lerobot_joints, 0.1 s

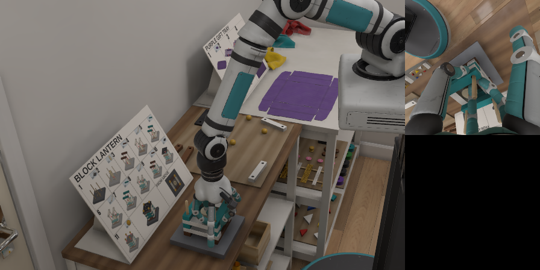R joints -38 56 97 0 27 50, 479 331 102, 0 0 -100, 98 -20 0, 29, tips 0 -24 147, 98 -32 140, 13 18 147, -14 18 147, -99 -32 140. Torso joints 865. Base. Camera 230 1394 1074, 21 -82 -54, -98 -22 -5
{"j1.pos": -38.2, "j2.pos": 55.8, "j3.pos": 97.3, "j4.pos": 0.0, "j5.pos": 26.8, "j6.pos": 50.0, "grip.pos": 18, "thumb_x.pos": 0.0, "thumb_y.pos": -23.5, "thumb_z.pos": 147.3, "index_x.pos": 97.9, "index_y.pos": -31.7, "index_z.pos": 140.0, "middle_x.pos": 12.7, "middle_y.pos": 17.9, "middle_z.pos": 146.8, "ring_x.pos": -13.6, "ring_y.pos": 17.8, "ring_z.pos": 146.8, "little_x.pos": -98.6, "little_y.pos": -32.3, "little_z.pos": 140.1, "t1.pos": 865.2, "forward.pos": 0.0, "left.pos": 0.0, "turn_left.pos": 0.0}

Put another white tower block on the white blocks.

{"j1.pos": -38.1, "j2.pos": 52.9, "j3.pos": 98.7, "j4.pos": 0.0, "j5.pos": 28.4, "j6.pos": 50.0, "grip.pos": 19, "thumb_x.pos": 0.0, "thumb_y.pos": -22.9, "thumb_z.pos": 146.4, "index_x.pos": 107.9, "index_y.pos": -34.7, "index_z.pos": 133.0, "middle_x.pos": 13.4, "middle_y.pos": 18.5, "middle_z.pos": 146.8, "ring_x.pos": -13.8, "ring_y.pos": 17.7, "ring_z.pos": 146.7, "little_x.pos": -110.6, "little_y.pos": -36.3, "little_z.pos": 131.1, "t1.pos": 865.2, "forward.pos": -0.1, "left.pos": 0.0, "turn_left.pos": 0.0}
